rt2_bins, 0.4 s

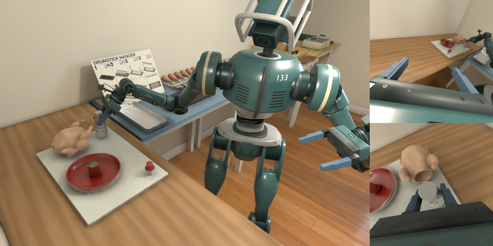R 190 -686 106, 52 -50 -69, -69 -73 1, 45. L 370 164 274, 35 -88 -33, -93 -37 -1, 110. Base. Camera 998 -54 693, -82 -22 -52, -28 96 4

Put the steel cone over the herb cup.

0 137 132 185 129 126 130 174 128 128 128 128 128 128 0 128 128 128
